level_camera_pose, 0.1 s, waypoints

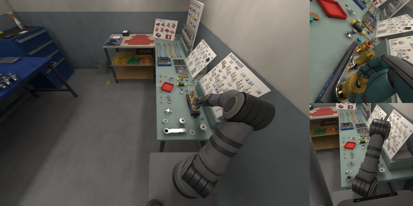R 329 629 497, 0 100 0, 19 0 98, 31, tips 9 17 104, 20 61 105, 5 60 105. Base. Head 0 50. Camera 1516, 0 77 64, 100 0 0
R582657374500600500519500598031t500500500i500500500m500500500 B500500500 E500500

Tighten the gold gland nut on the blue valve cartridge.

R582657374500600500520500598016t511524493i498489497m499488496 E499501
